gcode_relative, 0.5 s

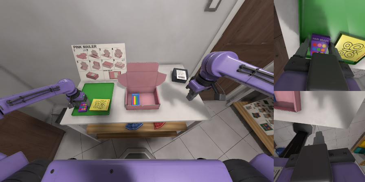R 393 -277 212, 0 0 -100, 34 -94 0, 0. L 458 389 21, 0 0 -100, 6 -100 0, 69. Base. Head 0 52. Camera 126 0 610, 61 0 -79, 0 -100 0

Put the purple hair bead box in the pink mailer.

T2 G91 G1 X-0.4 Y0.1 Z-0.1 A0.1 B0.0 C0.0 S50.8
